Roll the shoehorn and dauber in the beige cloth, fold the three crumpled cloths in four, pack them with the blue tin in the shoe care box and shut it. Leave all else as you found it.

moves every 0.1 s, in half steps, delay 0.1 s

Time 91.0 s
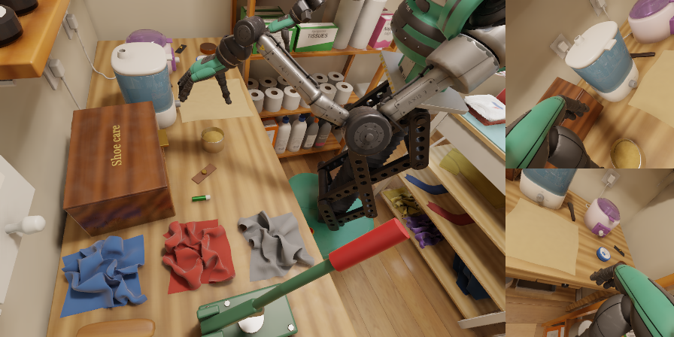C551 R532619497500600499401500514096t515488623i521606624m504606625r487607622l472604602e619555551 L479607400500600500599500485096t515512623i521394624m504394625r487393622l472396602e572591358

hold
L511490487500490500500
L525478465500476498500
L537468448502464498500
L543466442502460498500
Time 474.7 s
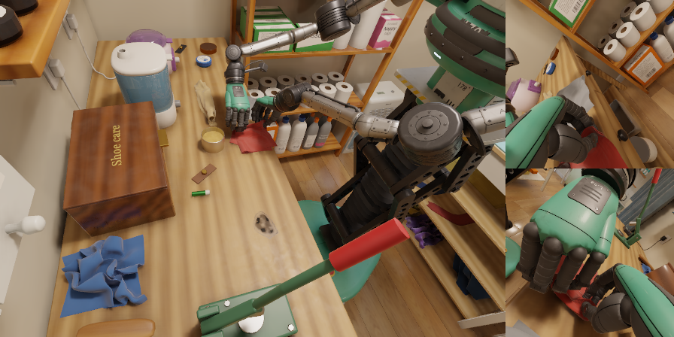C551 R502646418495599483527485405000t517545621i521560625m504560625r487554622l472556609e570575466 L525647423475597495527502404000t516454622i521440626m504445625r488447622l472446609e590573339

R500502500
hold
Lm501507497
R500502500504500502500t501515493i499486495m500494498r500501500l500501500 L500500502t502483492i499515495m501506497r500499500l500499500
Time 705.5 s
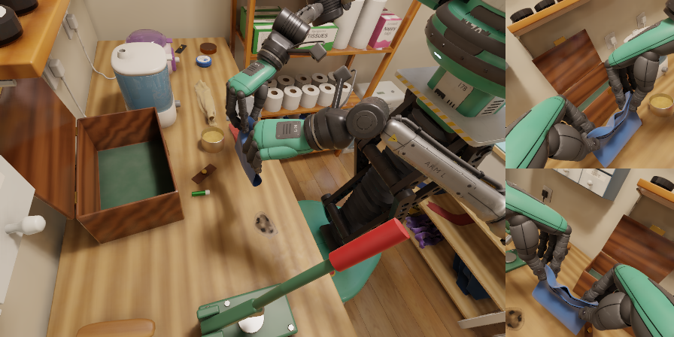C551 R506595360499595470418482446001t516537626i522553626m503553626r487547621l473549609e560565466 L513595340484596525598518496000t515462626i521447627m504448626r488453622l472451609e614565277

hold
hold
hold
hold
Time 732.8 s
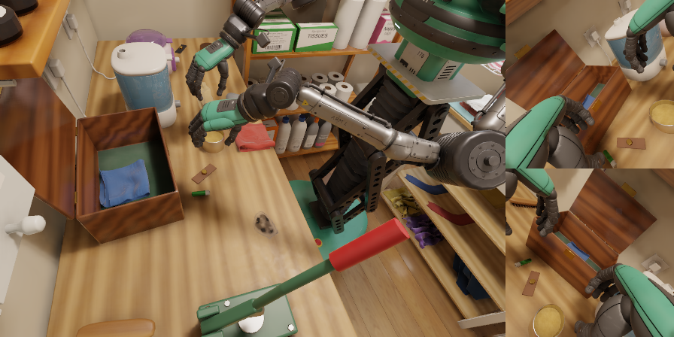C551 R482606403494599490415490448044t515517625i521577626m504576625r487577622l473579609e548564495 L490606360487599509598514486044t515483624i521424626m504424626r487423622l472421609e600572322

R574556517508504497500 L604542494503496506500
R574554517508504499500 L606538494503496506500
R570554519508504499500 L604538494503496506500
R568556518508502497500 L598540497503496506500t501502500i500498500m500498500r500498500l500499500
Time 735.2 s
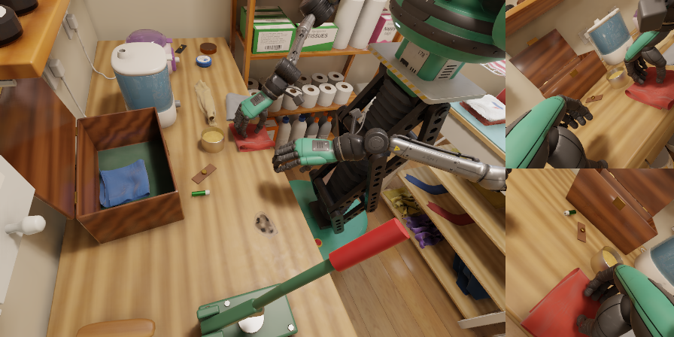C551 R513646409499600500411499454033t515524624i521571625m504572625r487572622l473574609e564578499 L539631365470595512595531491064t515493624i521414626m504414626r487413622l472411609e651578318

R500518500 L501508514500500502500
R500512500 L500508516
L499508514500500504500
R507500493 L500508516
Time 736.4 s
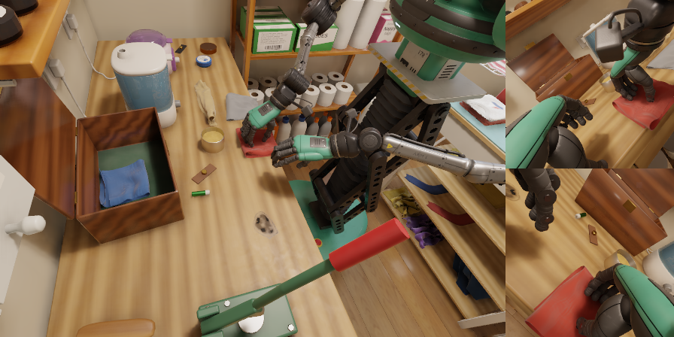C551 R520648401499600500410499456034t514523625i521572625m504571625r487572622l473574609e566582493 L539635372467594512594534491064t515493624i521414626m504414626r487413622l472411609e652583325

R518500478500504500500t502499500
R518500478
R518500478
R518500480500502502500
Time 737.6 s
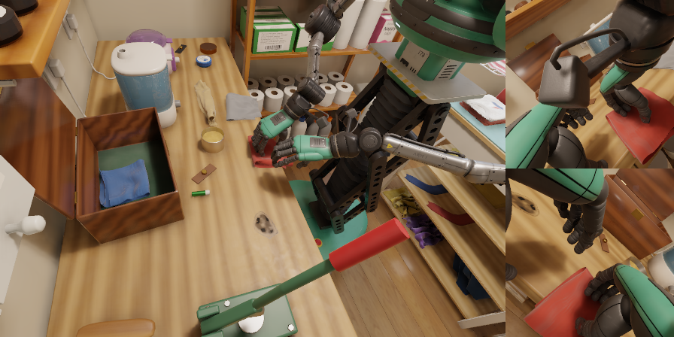C551 R528646392499600500409499459035t516522625i521572625m504571625r487572622l473574609e568586485 L539635372467594512594534491064t515493624i521414626m504414626r487413622l472411609e652583325

R498472500t499500500
R498480500
hold
R500498500
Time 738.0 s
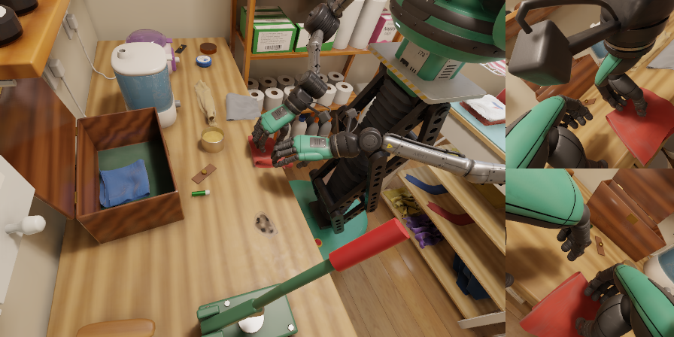C551 R528642392499600500409499459035t515522625i521572625m504571625r487572622l473574609e568586486 L539635372467594512594534491064t515493624i521414626m504414626r487413622l472411609e652583325

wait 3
R500508500
R500516502e496498500
R500520502
R498518502
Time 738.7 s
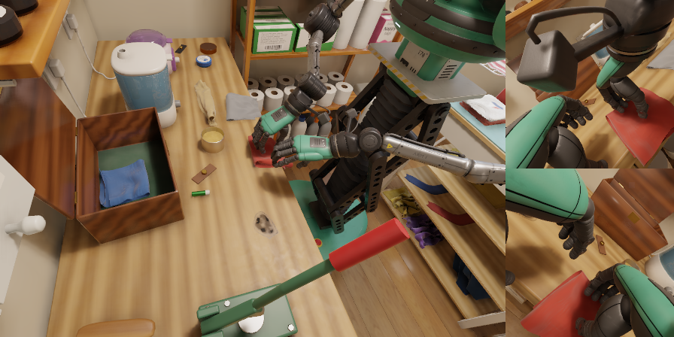C551 R527645392498600500409498459035t515522625i521572625m504571625r487572622l473574609e567585486 L539635372467594512594534491064t515493624i521414626m504414626r487413622l472411609e652583325

R498518502
R498516502
R500512500
hold
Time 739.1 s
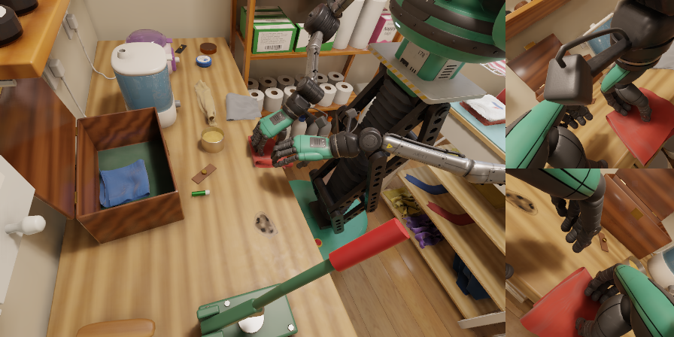C551 R527648392499600500409499459035t515522624i521572625m504571625r487572622l473574609e568586485 L539635372467594512594534491064t515493624i521414626m504414626r487413622l472411609e652583325

R502500498500494500500
R502500498500490500500t501500500
R502500498500486500500
R502502498500486500500
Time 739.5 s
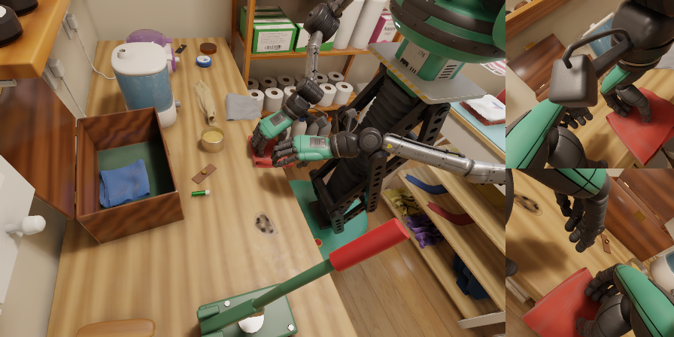C551 R528648392499600500411499454034t515522624i521572625m504571625r487572622l473574609e567585486 L539635372467594512594534491064t515493624i521414626m504414626r487413622l472411609e652583325

R502502496500486500500
R502500496500486500500
R504500496500484500500t501501500
R504500496500486500500
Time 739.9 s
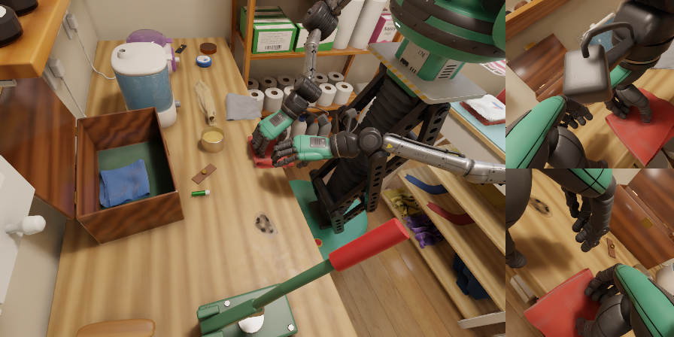C551 R528648391499600500417499445034t515522624i521572625m504571625r487572622l473574609e566584487 L539635372467594512594534491064t515493624i521414626m504414626r487413622l472411609e652583325

hold
R500500500500496500500
R500496500
R500490500
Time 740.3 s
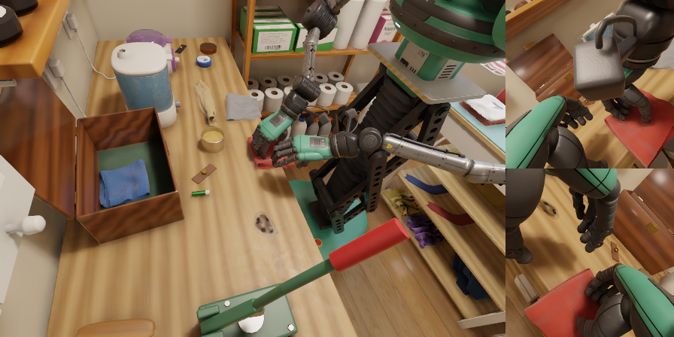C551 R528648391499600500419499441034t516523624i521572625m504571625r487572622l473574609e565584488 L539635372467594512594534491064t515493624i521414626m504414626r487413622l472411609e652583325

R498486500
R498486502t499500500
hold
hold
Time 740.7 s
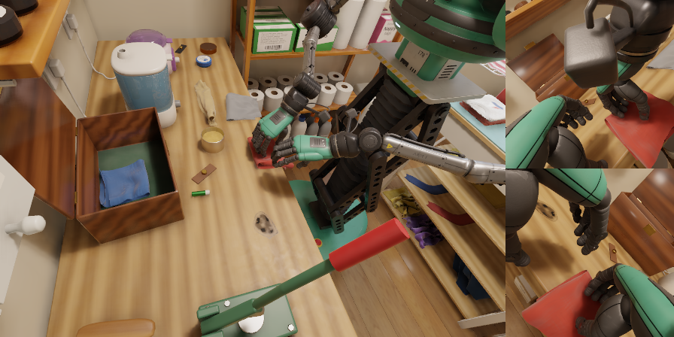C551 R528646391499600500419499441034t515523624i521572625m504571625r487572622l473574609e565583489 L539635372467594512594534491064t515493624i521414626m504414626r487413622l472411609e652583325

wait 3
R496500498
R494500499
R492500499
R492502499
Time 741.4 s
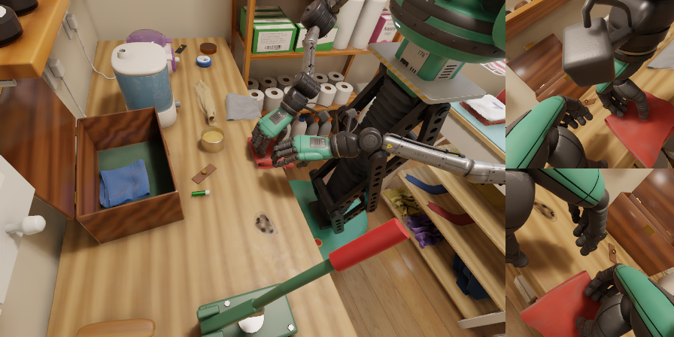C551 R527646391499600500419499441034t515523624i521572625m504571625r487572622l473574609e564583488 L539635372467594512594534491064t515493624i521414626m504414626r487413622l472411609e652583325

R490502499
R488500499
R488498499
R490498499
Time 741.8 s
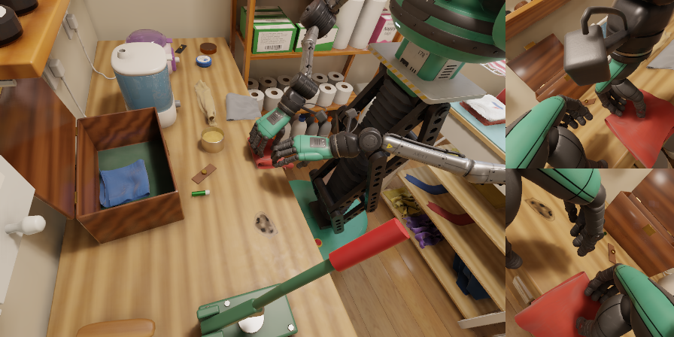C551 R525646390499600500419499441034t515523624i521572625m504571625r487572622l473574609e564583487 L539635372467594512594534491064t515493624i521414626m504414626r487413622l472411609e652583325

R490500499
R490500499
R488498497
R490496497
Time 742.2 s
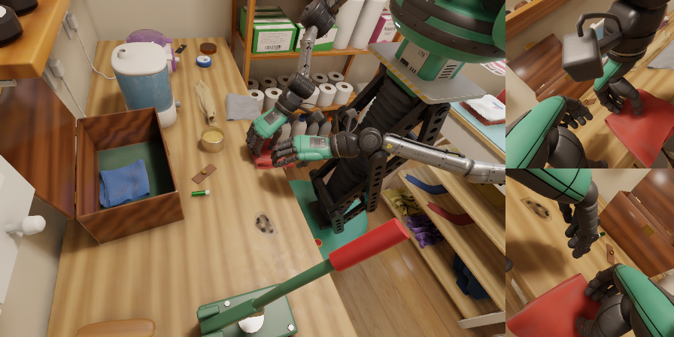C551 R523646390499600500419499441034t515523624i521572625m504571625r487572622l473574609e563582487 L539635372467594512594534491064t515493624i521414626m504414626r487413622l472411609e652583325

R492490499
R496482500
R496476500
R496476500e488490505
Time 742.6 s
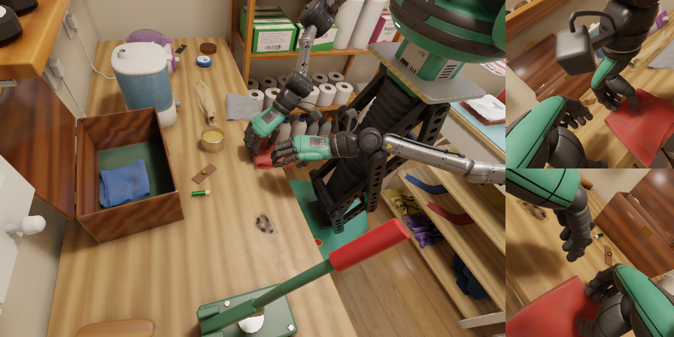C551 R522643390499600499419499441034t515523624i521572625m504571625r487572622l473574609e562582487 L539635372467594512594534491064t515493624i521414626m504414626r487413622l472411609e652583325

R498486502
R500494500
hold
hold
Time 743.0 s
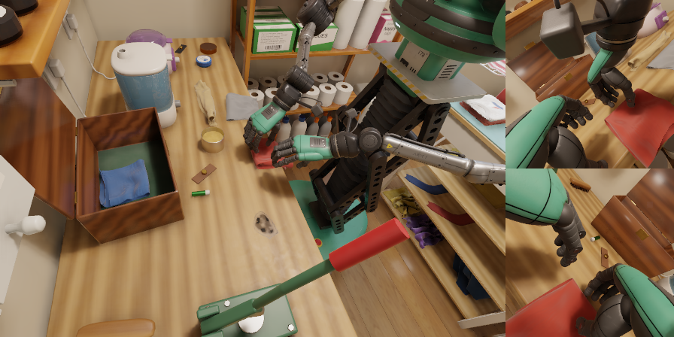C551 R521641390499600500419499441034t515523624i521572625m504571625r487572622l473574609e561581487 L539635372467594512594534491064t515493624i521414626m504414626r487413622l472411609e652583325

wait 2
R500498504498500500500t500499500m500501500l500501500
R506492522492500505500t500493500i500506500m500506500r500506500l500507500
R514484541487498509500t500489500i500511500m500511500r500511500l500511500
R519480554483496512500
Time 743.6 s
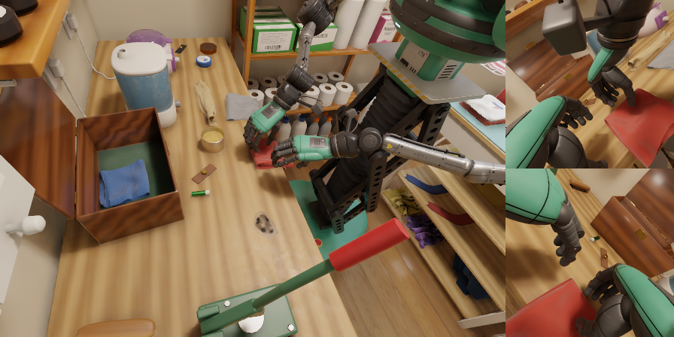C551 R522640392497600496419495441040t515519624i521575625m504575625r487575622l473578610e563580493 L539635371467594512594534491064t515493624i521414626m504414626r487413622l472411609e652583325

R521478554481496512500t500499500i500501500m500501500r500501500l500500499 L500500504
R526486546479498514500t500497500i500502500m500502500r500502500l500502500 L504502518
R533494535479498516500t500494500i500505500m500505500r500505500l500506500 L507508531
R537498531480498518500 L512510539
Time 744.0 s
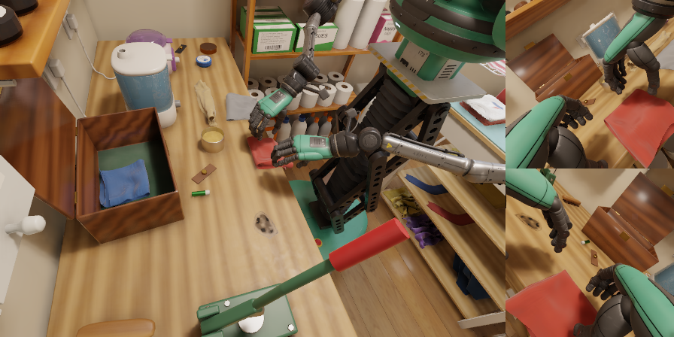C551 R526636402487598483421480441053t515513624i521581625m504581625r487582622l473584609e571578508 L539635374467594512594534491064t515493624i521414626m504414626r487413622l472411609e652584327

R537498529482498518500 L512510539
R526500520487500513500 L506504526
L503502512
hold
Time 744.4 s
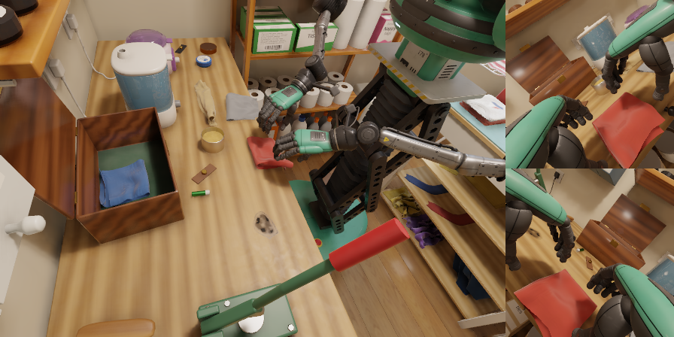C551 R532636406477594473425465444063t515508624i521586625m504586625r487587622l473589609e579578514 L541636380467594512594534491064t515493624i521414626m504414626r487413622l472411609e654586332

hold
hold
R514514499495500507500t500496500i500504500m500504500r500504500l499503499 L509512507501500510500t500504500i500496500m500496500r500496500l500497499
R528526495489500513500 L520526518502500518500
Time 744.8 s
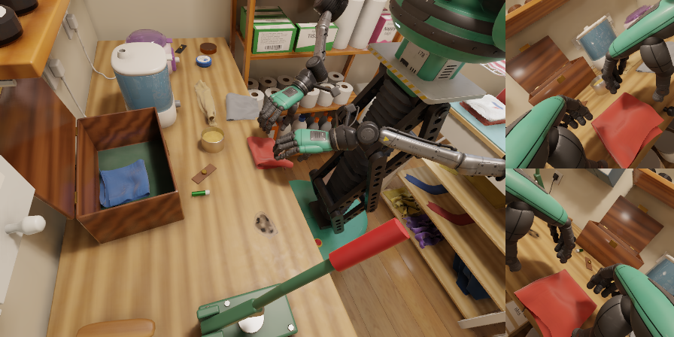C551 R532636406477593473425465444064t515507624i521586625m504586625r487587622l473589609e580579514 L541637380467594512593534491064t515493624i521413626m504414626r487413622l472411609e655587333

R540536494486500517500e558526492 L531538525502500522500
R536536495486500519500t500498500i500502500m500502500r500502500l500502499e557526488 L528538523502500524500t500502500i500498500m500498500r500498500l500498499
R526544496482500524500t500493500i500506500m500507500r500506500l500506498e554526481 L518544516503500530500t500506500i500494500m500493500r500494500l500495498
R512552495479500528500i500506500r500506500e538526472 L507552509503500534500m500494500
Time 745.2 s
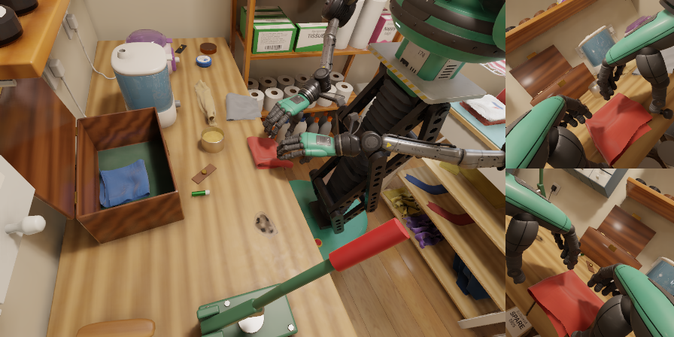C551 R538643405466587464430451448072t515503624i521591625m504590625r487591622l473591609e591584512 L545643384452587513587549492073t515497624i521409626m504410626r487408622l472408608e666589352

R493548491479498530500 L492552503503500534500
R476538484480498526500 L476544500503500530500l500498499
R464522479486498519500 L460526498502500524500
R460512476491500511500 L453512496502500516500
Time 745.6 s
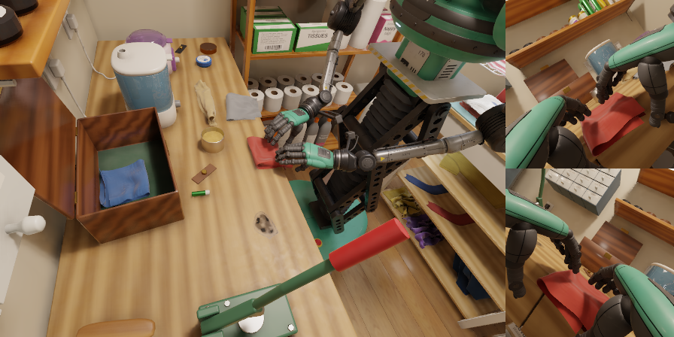C551 R535652402451574453441433456084t514497624i521596625m504596625r487596622l473595607e591588504 L542652385434574515574567493083t515502624i521404626m504404626r487404622l472404607e661591374

R466502479497500506500 L459502496
R476498484498500502500t501503500i500498500m500497500r500498500l500499500 L470498499t500498500i500502500m500502500r500502500l499500500
R489496495500500500500t501504500m500498500r500494500l500496501 L486494501t500496501i500501500m500501500
R498494500502500498500t501511501i500494501m500496500r500494500 L498492500500500498500t500489501i500504501m500503500r500505500l500502501
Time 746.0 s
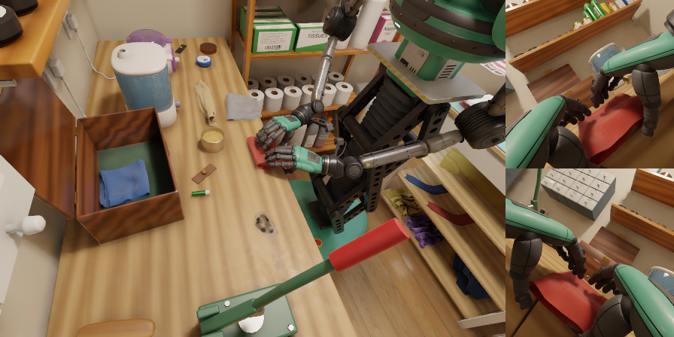C551 R529652398449570451444429458081t515499624i521595625m504595625r487595622l473593608e588589500 L535653385431570515570571493081t515501624i521405626m504405626r487404622l472406607e656593374

R502492502502500498500t500503500i500496500m500496500r500498500l499501500 L504492500t500496500i500503500m500504500r500503500
R502492502502500498500t500506500i500496500m500497500r500496500l499501500 L504494500500500498500t500497500i500501500m500501500r500504500l500501501
R502494502t499499499i500501499m500498500r500498500 L504496500500500496500t500489500i500506500m500504500r500504500l500502501
R502494504502500498500t500503500i500496500m500495501r500496500l500497501 L504494500t500498500i500501500m500504500l500504501
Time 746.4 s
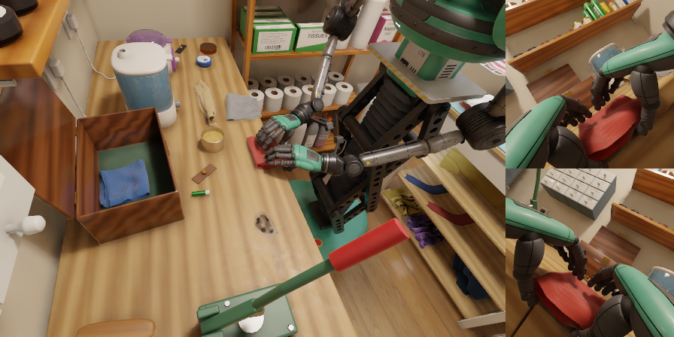C551 R529651399450572452442430457070t515506625i521590626m504591625r487590622l473591609e589589501 L535652385432571515571570493072t515495625i521408626m504408626r487409622l473408608e657593373

R504494504502500498500t500502500m500495500r500497500 L504492500500500498500t500499499i500502499m500505499r500504500
R504494504502500498500t500504500i500498500m500499500r500496500l500497500 L506494499500500498500t500500499i500504499m500505500r500504500l500505500
R504494502502500498500t500513499i500494500m500498499r500496500l500497500 L504494500500500498500i500503500m500505500r500505500
R504494502t500503500i500496500m500495500r500496500 L504494500500500498500t500496500i500505500m500505500r500505500l500505500
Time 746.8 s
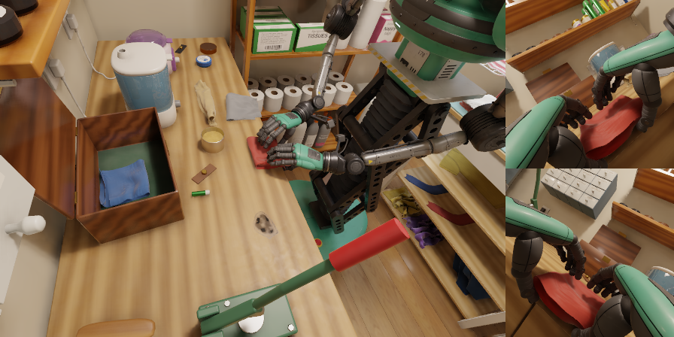C551 R530650399451573452442432456064t515508625i521587625m504587625r487585622l473586610e589588503 L536651385433573515573568493062t515491624i521413625m504414625r487414622l473414609e659593371

R504494502502500498500t500503500i500495500m500495500r500496500l500496500 L504494500500500496500t500496500i500505500m500505500r500505500
R504494502502500498500t500502500i500495500m500495500r500495500 L504494500t500496500m500505500r500505500l500505500
R502494504502500498500i500495500m500495500r500495500l500496500 L504492500500500496500t500496500i500505500m500505500r500505500
R502494504502500496500t500504500i500495500m500495500r500495500l500497500 L504494500t500496500i500505500m500505500r500505500l500505500
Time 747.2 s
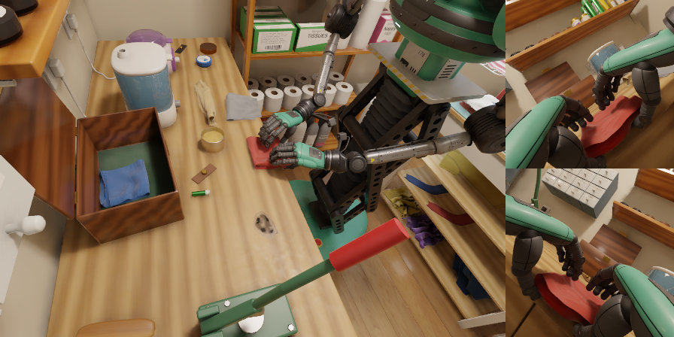C551 R531649400452574453440433455051t515514624i521580625m504582625r487580622l473582610e590588504 L537650385435574515574567493052t515486624i521418625m504420625r487420622l473419609e660592370

R502494504502500496500t500504500i500495500m500495500r500496500l500497500 L504494500500500496500t500496500i500505500m500505500r500504500
R504494502504500496500t500504500i500495500m500495500r500495500l500497500 L504494500500500496500t500496500i500505500m500505500r500505500l500505500
R504494502t500504500i500495500m500495500r500495500l500497500 L506494499500500496500t500496500i500505500m500505500r500504500l500504500
R504494502504500498500t500504500i500495500m500495500r500494500l500497500 L504494500500500496500t500496500i500505500m500505500r500506500l500505500
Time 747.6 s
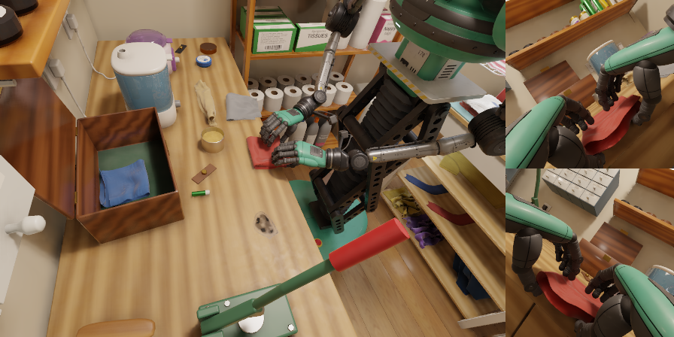C551 R532648400454576455439436454041t515519624i521574625m504575625r487574622l473578610e591588505 L538649384437576515576564493041t515482624i521425625m504427625r487426622l473424609e662592367

R502494502502500496500t500504500i500495500m500495500r500495500l500497500 L504494500500500496500t500496500i500505500m500505500l500504500
R504494502502500496500t500504500i500495500m500495500r500494500l499495500 L504494500500500496500t500494500i500505500m500505500r500506500l500505500
R504496504504500496500t500504500i500495500m500496500l499491500 L506494499499500494500t500496500i500505500m500505500r500505500l500505500
R504496504504500496500t500506500i500495500m500495500r500494500l500490500 L506496499499500494500t500494500i500505500m500505500r500506500l500505500
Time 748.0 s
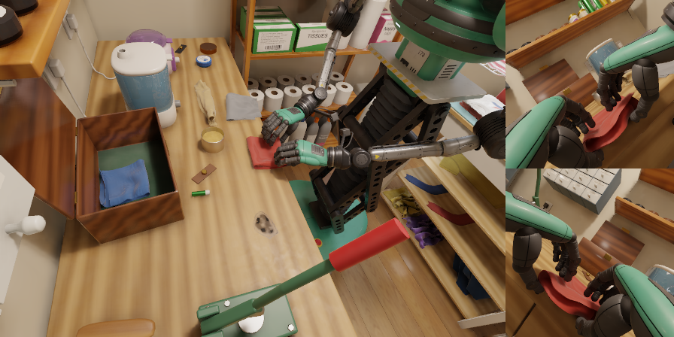C551 R533647401456578456437438453030t515523624i521568625m504569625r487567622l472573610e592587506 L539648384439578515578562493029t515476624i521431625m504433625r487432622l473430609e663591364

R504496504504500496500t500507500i500495500m500495500r500495500l500495500 L506496499499500494500i500505500m500505500r500505500l500505500
R504498504505500493500t500504500i500494500m500495500r500494500l500494500 L506498499499500492500t500496500i500505500m500505500r500506500l500505500
R505498506505500493500t500504500i500494500m500495500r500494500l500494500 L506498499499500492500t500496500i500505500m500505500r500506500l500505500
R504498504505500493500t500504500i500494500m500495500r500494500l500494500 L506498499499500492500t500496500i500505500m500505500r500506500l500505500
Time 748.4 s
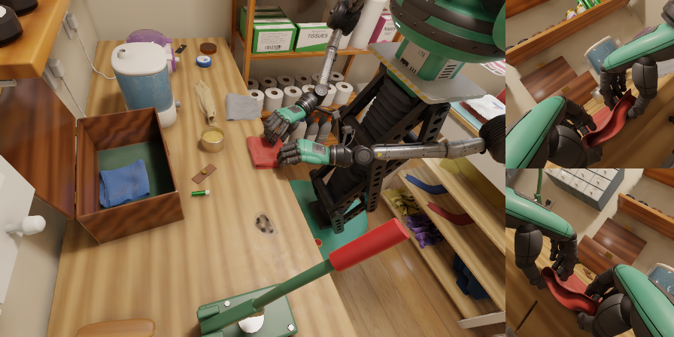C551 R534647402459581458435442451018t515529624i521561626m504563625r487561622l472564610e593586508 L540647384443581514581558492018t515471624i521437625m504439625r487439622l473436609e663591359

R504500504t500505500i500494500m500495500r500494500l500494500 Lt500495500i500505500m500505500r500506500l500505500
Rt500505500i500493500m500495500r500494500l500494500 Lt500495500i500506500m500505500r500506500l500505500
Rt500506500i500493499m500495500r500494499l500494500 Lt499495500i500506500m500505500r500506499l500505500
Rt500507499i500492498m500495500r500494499l500494499 Lt499495500i500506500m500506500r500506499l500505500
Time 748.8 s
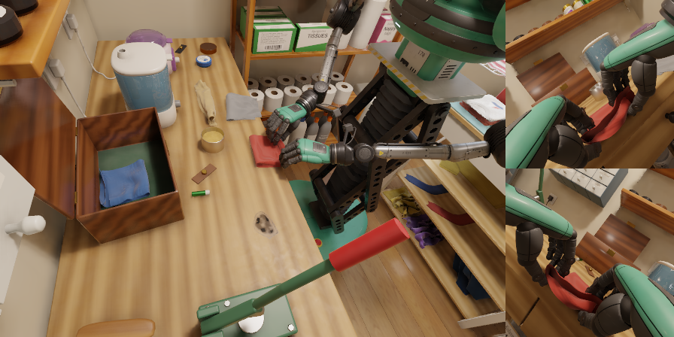C551 R534647402461583460434444450009t515533625i521556627m504557625r487553622l472556610e592586508 L541647384445583514583556492008t516466625i521443626m504444626r487447622l472443609e663590357

Rt500508499i500491498m500495500r500495500l500494499 Lt499494499i500507499m500506499r500505500l500505500
Rt500504499i500496499m500494500 Lt500493499i500507498m500507499l500505500
Rm500494500 Lt500493499i500507498m500506499l500505500
Rt500508498i499495498 Lt500492498i499505499m500503499
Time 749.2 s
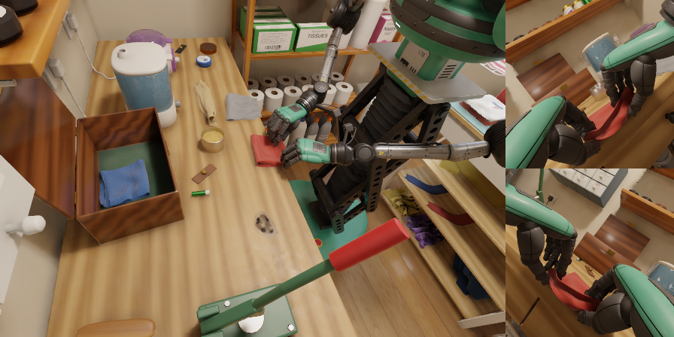C551 R534647402461583460434444450007t515532626i522554627m504552626r487548622l472550609e592586508 L541647384445583514583556492001t515465625i521447626m504449626r487452622l472449609e663591357

Rt501519494i498489496m500497497 Lt502480493i499511496m501506497
Rt502530489i498483493m501494495 Lt503470487i498517493m501509495
Rt503535485i498480492m501492495 Lt503467486i498519492m501510495
Rm501492496
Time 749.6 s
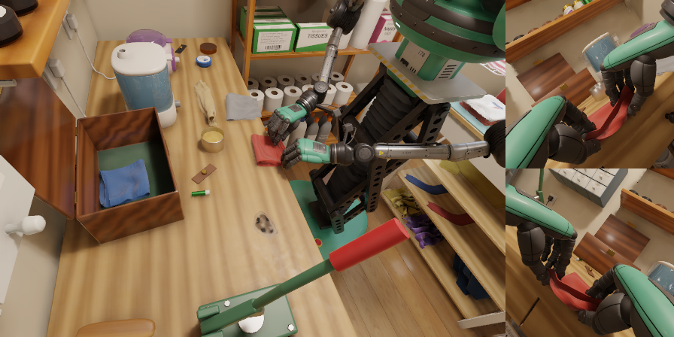C551 R534647402461583460434444450004t515534625i521554626m504552625r487547622l472550609e592586508 L541647384445583514583556492000t515464625i522448626m504450626r487453622l472451609e663591357

R500500500
Lt504467485i498520491m501510494
hold
R498492502 L500490496
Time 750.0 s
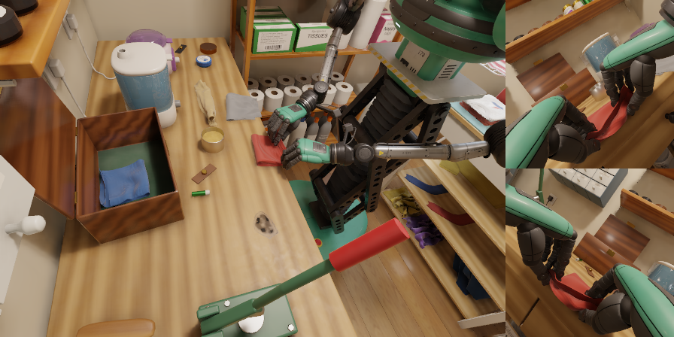C551 R534647402461583460434444450003t515534625i521554627m504552626r487548622l472550609e592586508 L541647384445583514583556492000t516464626i523448626m503450626r487453622l472452609e663591357

R494480505502500496500 L497480494502500498500
R488466505503502492500 L491466493503500492500t503466485m502511495
R480454502505502485500 L485454489505500485500
R468436497506500477500e428464521 L472434485506500477500
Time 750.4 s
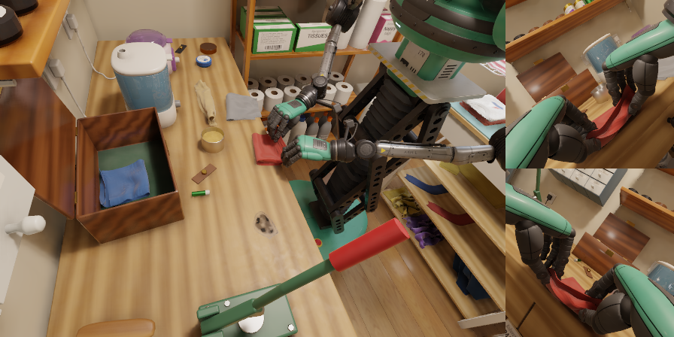C551 R533641403465585461430448450003t515535625i522554627m504552626r487548622l472549609e589584510 L540641384449585516585552493000t517463626i524447626m505451626r487453622l472452609e661589346

R455418494509500469500e397448520 L460418482507500469500
R459428496509500473500e411452513 L466430483505500471500
R478462500 L483464488502500482500
L499492494
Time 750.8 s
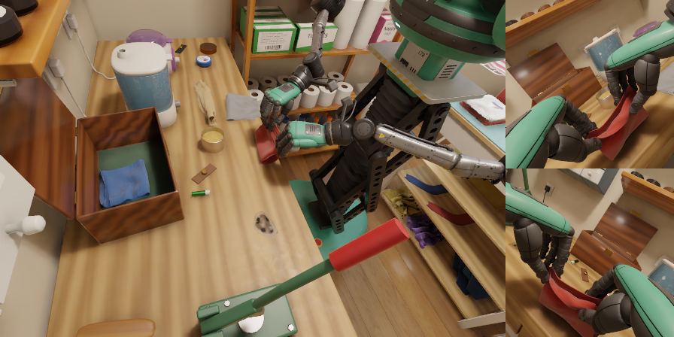C551 R527629401479591465423463448003t516535625i522555627m504552626r487548622l472549609e574577512 L534629382464591520593538495000t517463626i524447626m506450627r487453622l472452609e647585327

hold
hold
hold
hold
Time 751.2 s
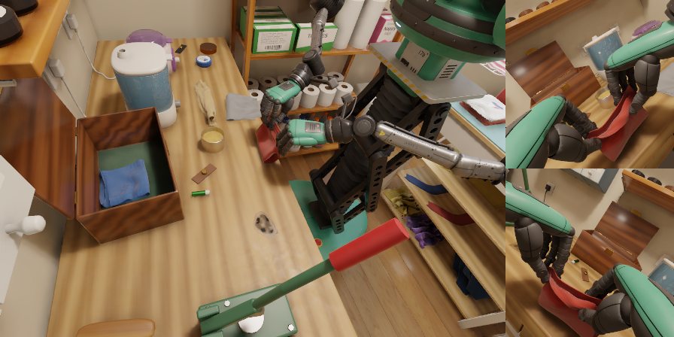C551 R528629401479591465423463448003t516535625i522555627m504552626r487548622l472549609e574577513 L535629382464591520593537495000t517463626i524447626m506450627r487453622l472452609e647585327

R478480500503500492500 L483482490501500492500
R465458495505500485500 L469460487503500486500
R455442492506500481500 L460444484504500482500
R455444490506500481500 L458446484504500480500
